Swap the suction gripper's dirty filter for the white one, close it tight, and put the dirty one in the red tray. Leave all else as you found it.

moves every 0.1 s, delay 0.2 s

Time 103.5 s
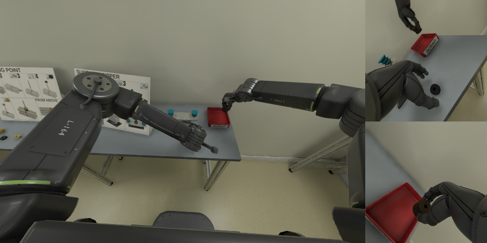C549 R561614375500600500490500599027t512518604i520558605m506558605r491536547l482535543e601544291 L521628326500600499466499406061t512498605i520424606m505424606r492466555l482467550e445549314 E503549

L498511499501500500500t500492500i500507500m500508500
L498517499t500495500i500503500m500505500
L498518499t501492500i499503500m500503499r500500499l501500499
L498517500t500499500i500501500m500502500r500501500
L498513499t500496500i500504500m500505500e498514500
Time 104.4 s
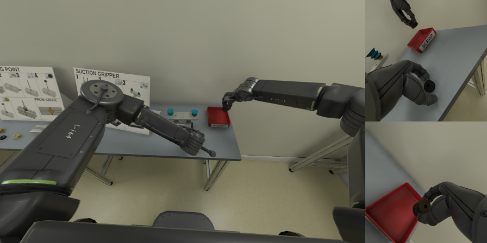C549 R561613375500600500490500599027t512518604i520558605m506558605r491536547l482535543e601543291 L521634326500600500465500406041t513487605i520433606m505434606r492467555l483467550e445555314 E503549

Lt500501500i500502500m501500500r499500500l500500501
Lt500504501m500498501r500500501l500500501
Lt499505501i501503500m500503501
Lt500501500i500510500m500511500
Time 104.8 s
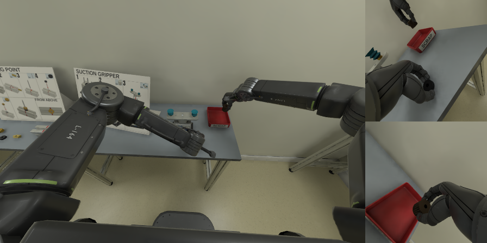C549 R561614375500600500490500599027t512518604i520558605m506558605r491536547l482535543e601544291 L521635326500600500465500406030t513481604i520437605m505438605r492466555l482467550e445556314 E503549

Li500510500m500510500
Lt500492499i499502499m500501499r500500499l501500499
Lt501484498i499503499m500502498r500500497l501500498
Lt501486498
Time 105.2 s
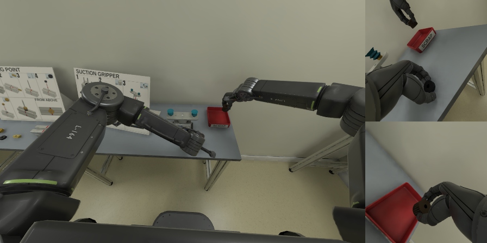C549 R561614375500600500490500599027t512518604i520558605m506558605r491536547l482535543e601544291 L521635326500600500466500406025t513484604i520446606m505446606r492466556l482467550e445556314 E503549

L499494499t501491498i500505499m500505498l501500498
L499485499t500491498i500506498m500506498r500500498l500500498
L499471499r500500498
L499457499t500490498i499506498m499507498r500500498l500500498e495472499
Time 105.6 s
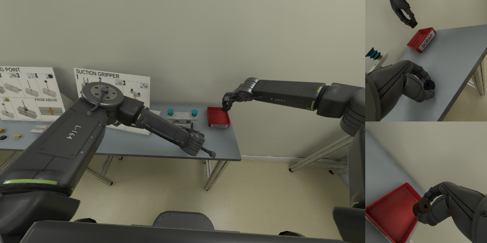C549 R561614375500600500490500599027t512518604i520558605m506558605r491536547l482535543e601544291 L521634326500600500466500406022t513478604i520444605m505444605r492467553l483467548e445555314 E503549

L499445499t501489498r500500498l500500498e492463498
L499437499t501487497i499506499r500500498e491459496
L499433499500499501500t502485496i499507498m500507497r500500498l500499498e493450493
L499432499500498501500r499499498e497444489
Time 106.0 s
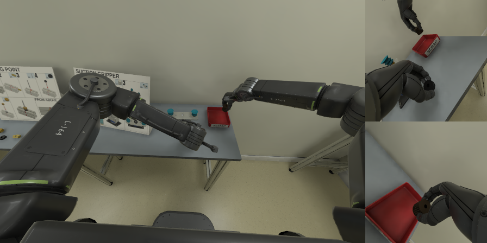C549 R561613375500600500490500599027t512518604i520558605m506558605r491536547l482535543e601543291 L521621326500600500466500406021t512479604i520445605m505445605r492467550l482467546e442545313 E503549

L495439506500495500500e495449487
L486450520500492500500t501486496l500499499e487465488
L477466535500490500500e479481491
L468481547500489500500m500506498r500499499l500499499
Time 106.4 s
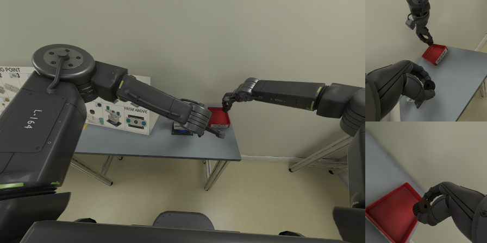C549 R561614375500600500490500599027t512518604i520558605m506558605r491536547l482535543e601544291 L520600327500600500469500405021t513478604i520445605m505445605r491466548l482466544e440529310 E503549

L464492552500489500500
L462497554500488500500
L466505550501489500500
L472516541501489500500
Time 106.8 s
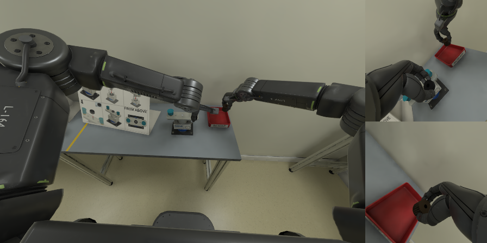C549 R561614375500600500490500599027t512518604i520558605m506558605r491536547l482535543e601544291 L510594342500600500481500402021t513478604i520445605m505445605r492465548l482465543e432528308 E503549

L480525528501491501500e500516505
L488526515501493501500e504514505
L495521505e506510504
L498512501501498500500
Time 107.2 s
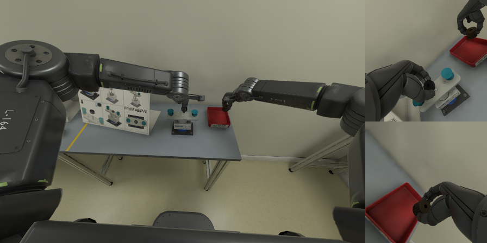C549 R561614375500600500490500599027t512518604i520558605m506558605r491536547l482535543e601544291 L502599355500600500492500400021t513478604i520445605m505445605r492465547l482465543e431533309 E503549

hold
hold
hold
hold
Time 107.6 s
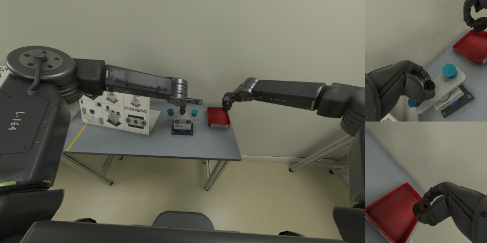C549 R561613375500600500490500599027t512518604i520558605m506558605r491536547l482535543e601544291 L501603356499600500495500400021t513478604i520445605m505445605r492465547l482465543e431534309 E503549

L500500498
hold
L500502498
L500504499
L500506499
L500507499
